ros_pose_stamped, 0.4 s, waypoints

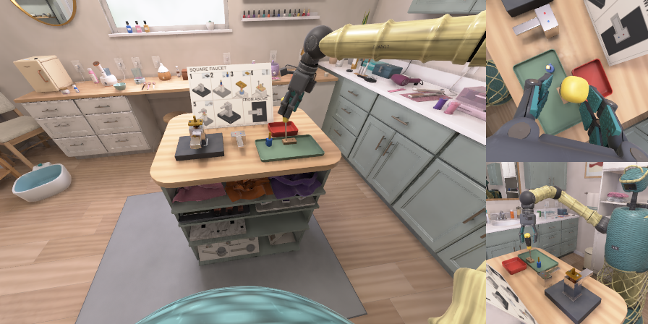R 792 -237 163, 15 22 -96, 82 -58 -1, 61. Base. Camera 132 -35 463, 76 -2 -65, -4 -100 -2
pose: {position: {x: 0.7919, y: -0.2374, z: 0.1629}, orientation: {x: -0.880, y: -0.455, z: -0.117, w: 0.066}}
gripper: {position: 0.0605}
base: {forward: 0.0000, left: 0.0000, turn_left: 0.000}

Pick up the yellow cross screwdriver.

pose: {position: {x: 0.8021, y: -0.2257, z: 0.1651}, orientation: {x: -0.864, y: -0.495, z: 0.089, w: -0.031}}
base: {forward: -0.0001, left: 0.0001, turn_left: 0.000}
